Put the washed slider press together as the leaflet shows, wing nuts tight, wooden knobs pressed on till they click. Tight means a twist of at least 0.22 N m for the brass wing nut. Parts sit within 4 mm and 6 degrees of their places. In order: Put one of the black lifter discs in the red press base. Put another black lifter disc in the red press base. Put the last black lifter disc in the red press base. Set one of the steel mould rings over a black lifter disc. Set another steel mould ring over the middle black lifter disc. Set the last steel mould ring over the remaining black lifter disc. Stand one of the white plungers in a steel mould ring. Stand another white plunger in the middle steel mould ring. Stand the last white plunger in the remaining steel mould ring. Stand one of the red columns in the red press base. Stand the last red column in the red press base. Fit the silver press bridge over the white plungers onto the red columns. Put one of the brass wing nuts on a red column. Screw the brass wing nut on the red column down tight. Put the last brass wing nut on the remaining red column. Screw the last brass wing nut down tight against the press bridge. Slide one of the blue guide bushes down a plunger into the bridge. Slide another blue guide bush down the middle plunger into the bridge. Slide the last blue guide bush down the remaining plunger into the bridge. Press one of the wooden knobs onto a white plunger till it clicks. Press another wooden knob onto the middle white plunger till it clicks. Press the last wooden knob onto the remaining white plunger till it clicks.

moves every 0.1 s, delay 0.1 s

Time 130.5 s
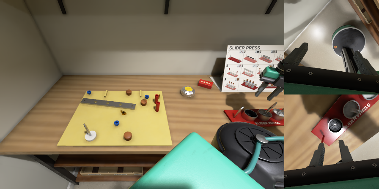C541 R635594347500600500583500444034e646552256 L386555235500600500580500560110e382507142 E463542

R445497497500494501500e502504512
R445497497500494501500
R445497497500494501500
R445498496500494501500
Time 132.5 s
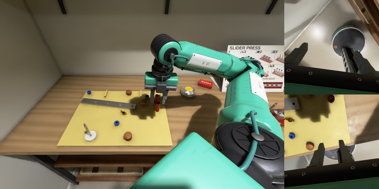C541 R515590335500600500600500495034e604565353 L386555234500600500580500560110e383507142 E463542

R447503490500493500500e440488527 Le499501501
R447503490500493501500e443482521
R448504489500493501500e444484516 Le499498501
R448506489500494501500e443492512
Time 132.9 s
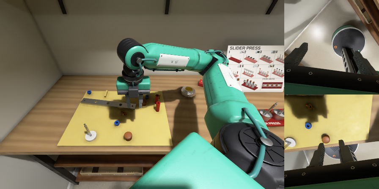C541 R492592331501600500600499505034e576562366 L387555234500600500580500560110e383508142 E463542

R448507489500495501500
R448507489500495501500e444494504
R449508489500495501500e448487500
R450509489500495501500e449492497
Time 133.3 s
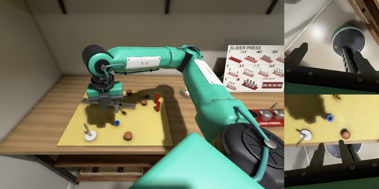C541 R468595326501600500599499514034e550558370 L387555234500600500580500560110e384507141 E463542

R453509489500496501500
R457509491500496501500
R467511493
R477512495500499501500
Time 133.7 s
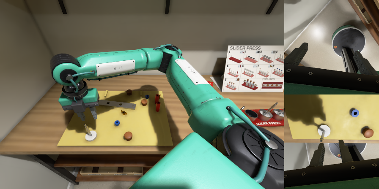C541 R448599322501600500598499520034e529557368 L387555234500600500580500560110e384507141 E463542

R488509497500499501500
R495506499
hold
R501500500500500501500
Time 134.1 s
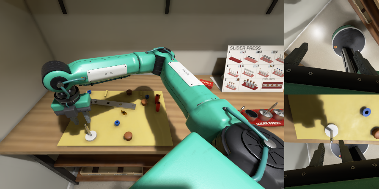C541 R443603321501600500598499521034e522559366 L387555234500600500580500560110e384507141 E463542

hold
hold
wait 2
R503499501
hold
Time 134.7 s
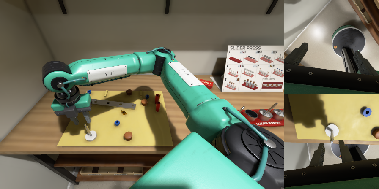C541 R443603321500600500598500521034e522559366 L387555234500600500580500560110e384507141 E463542

hold
hold
R501505500
R501512500
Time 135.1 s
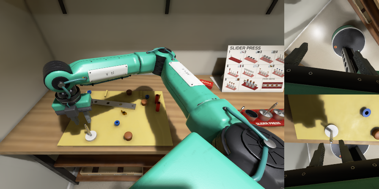C541 R443604321500600500598500521034e523559366 L387555234500600500580500560110e384507141 E463542

R502523500
R502531499
R501529499
R501522500
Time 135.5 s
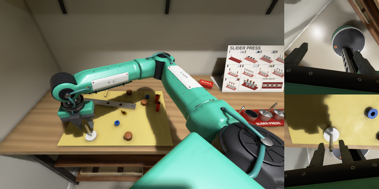C541 R443615321500600500598500521034e523565366 L387555234500600500580500560110e384507141 E463542

R501514500
R501507500
hold
hold
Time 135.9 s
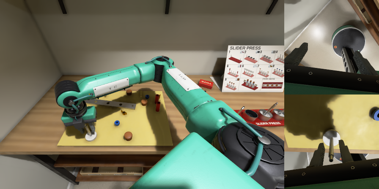C541 R443620321500600500598500521034e523569366 L387555234500600500580500560110e384507141 E463542

R502499499500500500466
R502500499
R501500500
hold
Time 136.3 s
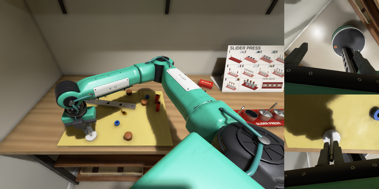C541 R443620321500600500598500521009e523569366 L387555234500600500580500560110e384507141 E463542

hold
hold
R502494500
R505486501
R514478504
